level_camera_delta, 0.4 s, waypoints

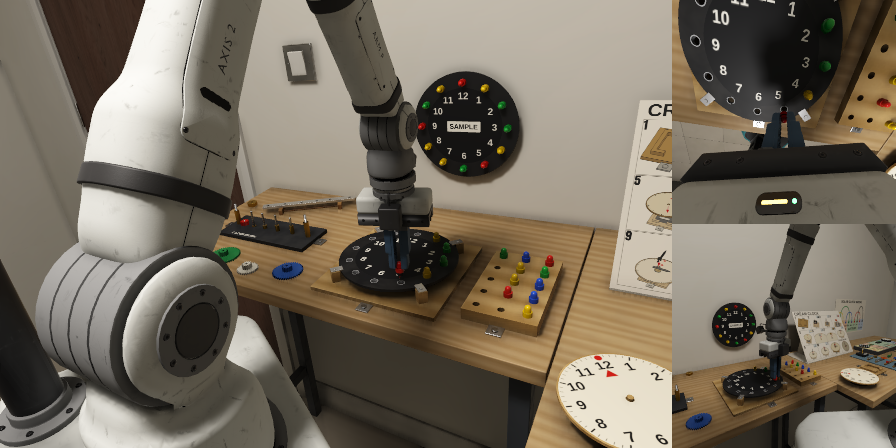R 52 400 676, -1 100 0, 95 1 -31, 9. Base. Camera 475, -6 43 90, 99 13 0

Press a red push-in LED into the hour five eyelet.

R500512500500500500491
